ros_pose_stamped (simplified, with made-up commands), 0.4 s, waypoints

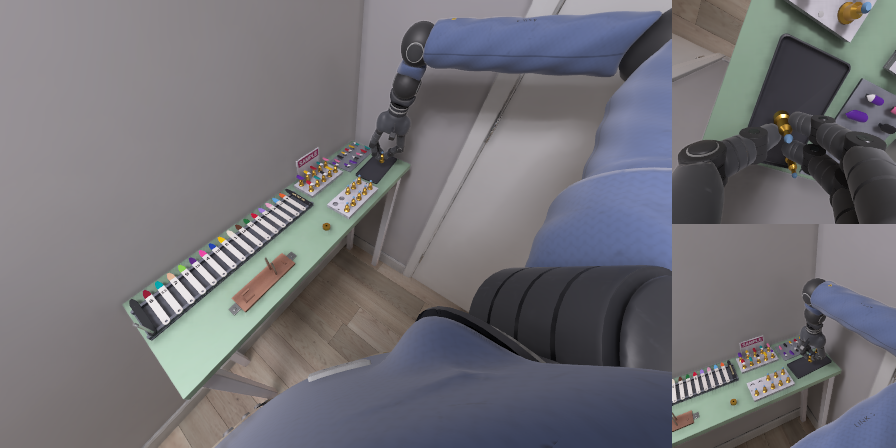R 744 -525 79, 21 -2 -98, 63 77 12, 3, tips 0 -14 177, 15 14 179, -15 9 177. Base. Camera 125 -41 571, 58 -27 -77, -42 -91 0
pose: {position: {x: 0.7437, y: -0.5248, z: 0.0794}, orientation: {x: 0.337, y: 0.935, z: 0.028, w: 0.102}}
gripper: {position: 0.0032}
thumb: {thumb_x: 0.0000, thumb_y: -0.0145, thumb_z: 0.1767}
index: {index_x: 0.0152, index_y: 0.0138, index_z: 0.1791}
middle: {middle_x: -0.0152, middle_y: 0.0087, middle_z: 0.1774}
base: {forward: 0.0000, left: 0.0000, turn_left: 0.000}

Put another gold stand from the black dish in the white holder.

pose: {position: {x: 0.6862, y: -0.3849, z: 0.0943}, orientation: {x: 0.337, y: 0.936, z: 0.028, w: 0.100}}
gripper: {position: 0.0000}
thumb: {thumb_x: 0.0000, thumb_y: -0.0108, thumb_z: 0.1754}
index: {index_x: 0.0152, index_y: 0.0083, index_z: 0.1773}
middle: {middle_x: -0.0152, middle_y: 0.0083, middle_z: 0.1772}
